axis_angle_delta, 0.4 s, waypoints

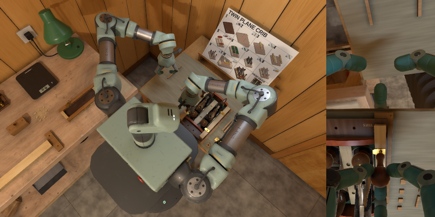R 357 56 141, 0 0 -100, 50 86 0, 21, tips 0 -19 146, 15 9 146, -17 10 146. L 427 287 150, 0 0 -100, 34 -94 0, 40, tips 0 28 133, 24 -14 132, -24 -14 133. Base. Camera -53 -159 1153, 28 27 -92, 70 -72 0

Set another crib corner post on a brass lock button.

right position: 0.0 0.0 -1.0; rotation: -0.82 -0.57 0.02 0.5; gripper: 0.6; thumb: 0.0 0.7 -0.3; index: -0.9 -0.5 -0.5; middle: 0.9 -0.5 -0.4
left position: 0.0 0.0 0.0; gripper: 4.0; thumb: 0.0 0.0 0.0; index: 0.0 0.0 0.0; middle: 0.1 0.1 0.0
base: 0.0 0.0 0.0
